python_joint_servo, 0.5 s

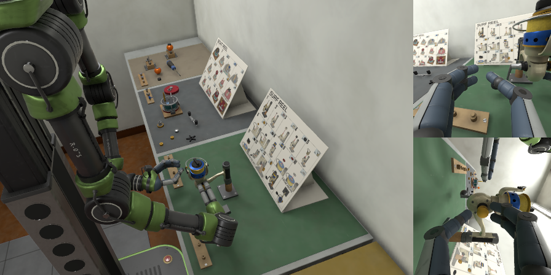R joints 10 -5 63 56 -72 -132, 366 -44 878, -1 100 2, -20 -3 98, 32, tips 0 -27 145, 12 22 146, -12 22 146. L joints -99 -22 66 -98 -73 -144, 302 97 888, 97 23 1, 22 -95 -21, 14, tips 0 16 145, 12 -15 147, -12 -15 147. Torso joints 793. Base. Camera 217 -796 1725, 18 76 -62, 94 -31 -10
right.servo_j([0.179, -0.087, 1.094, 0.984, -1.257, -2.308])
right.gripper.move(0.032)
right.move_thumb(0.000, -0.027, 0.145)
right.move_index(0.012, 0.022, 0.146)
right.move_middle(-0.012, 0.022, 0.146)
left.servo_j([-1.721, -0.376, 1.147, -1.707, -1.268, -2.509])
left.gripper.move(0.014)
left.move_thumb(0.000, 0.016, 0.145)
left.move_index(0.012, -0.015, 0.147)
left.move_middle(-0.012, -0.015, 0.147)
torso.move(0.793)
base.move(0.000, 0.000, 0.000)

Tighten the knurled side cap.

right.servo_j([0.182, -0.126, 1.143, 1.033, -1.176, -2.423])
right.gripper.move(0.025)
right.move_thumb(0.000, -0.022, 0.145)
right.move_index(0.012, 0.019, 0.146)
right.move_middle(-0.012, 0.018, 0.146)
left.servo_j([-1.721, -0.376, 1.148, -1.707, -1.267, -2.509])
left.move_thumb(0.000, 0.015, 0.145)
left.move_middle(-0.012, -0.016, 0.148)
